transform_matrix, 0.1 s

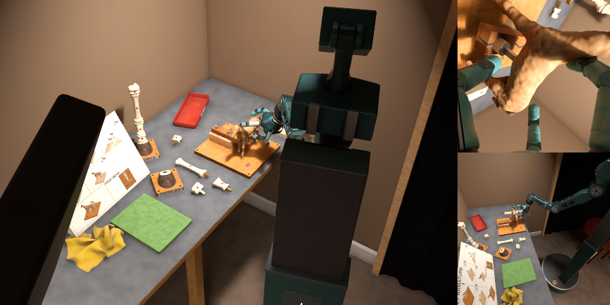R 592 345 960, 29 82 -50, 17 47 87, 94, tips 0 -56 153, 48 28 152, -48 28 152. Base. Camera -1060 -23 2252, 73 20 -65, 27 -96 0
matrix: -0.942 0.168 0.289 0.592 0.334 0.467 0.818 0.345 0.002 0.868 -0.496 0.960; gripper: 0.094; thumb: 0.000 -0.056 0.153; index: 0.048 0.028 0.152; middle: -0.048 0.028 0.152
base: 0.000 0.000 0.000

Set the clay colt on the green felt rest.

matrix: -0.941 0.169 0.292 0.597 0.337 0.469 0.817 0.354 0.001 0.867 -0.498 0.954
